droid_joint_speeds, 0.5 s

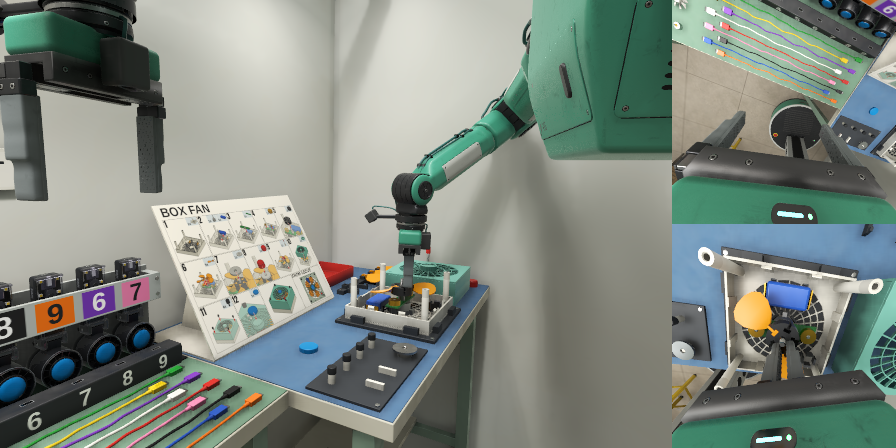R joints 24 81 -66 124 55 -62 43, 339 -409 86, 1 0 -100, 11 -99 1, 8. L joints 67 48 -64 113 79 -103 61, 529 228 322, 0 0 -100, 0 -100 0, 110. Torso joints 792. Base. Camera 228 511 336, 29 -95 -13, -96 -30 1

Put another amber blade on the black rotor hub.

[-0.01, 0.00, 0.00, 0.01, -0.02, 0.01, 0.01, 0.79, 0.00, 0.00, 0.00, 0.00, 0.00, 0.00, 0.00, 0.00, 0.000, 0.000, 0.000, 0.000]
